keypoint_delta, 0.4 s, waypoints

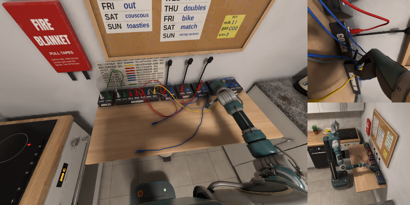R 433 551 540, 59 69 42, -38 -22 90, 0, tips 14 36 124, 16 59 126, 7 44 70, -10 41 62, -22 40 56. Base. Head -7 52. Camera 1528, 0 78 62, 100 0 0

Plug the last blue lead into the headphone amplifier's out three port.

R502481489497499503501501495t501507498i501492498m500500496r500501496l501501498 B500500500
